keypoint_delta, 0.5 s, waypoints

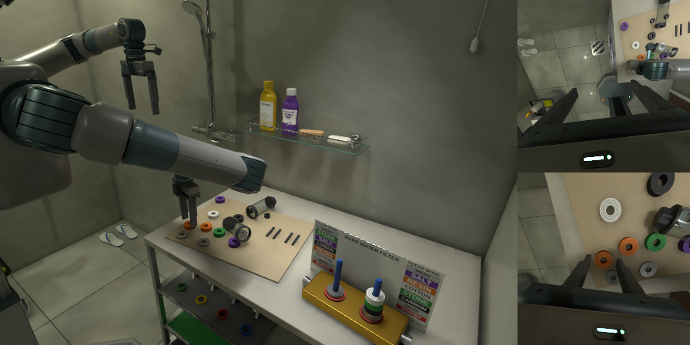R -264 637 967, 0 100 0, 65 -1 -76, 60. L -421 233 1083, 0 100 0, 82 0 -57, 128. Base. Camera 678, 0 41 91, 100 -1 0

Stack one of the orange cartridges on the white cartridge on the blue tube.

R502519499498499500498499500 L500500500501500500501500500 B500500500
